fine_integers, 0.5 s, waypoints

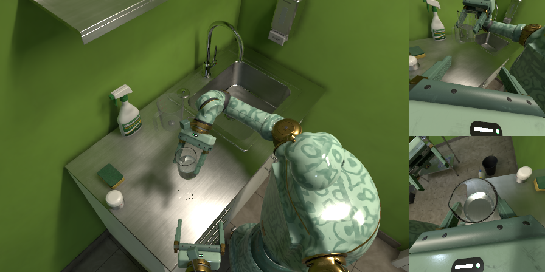R 453 -134 1166, 38 64 -66, 80 -59 -11, 72. L 421 65 1150, -11 -96 -26, -99 11 -1, 110. Camera 475 347 1999, -9 -58 -81, -100 8 5
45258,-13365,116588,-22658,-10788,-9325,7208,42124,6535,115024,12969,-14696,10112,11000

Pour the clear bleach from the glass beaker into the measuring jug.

45596,-21556,116688,-25068,-6404,-9358,6187,42109,6514,115036,12973,-14706,10115,11000
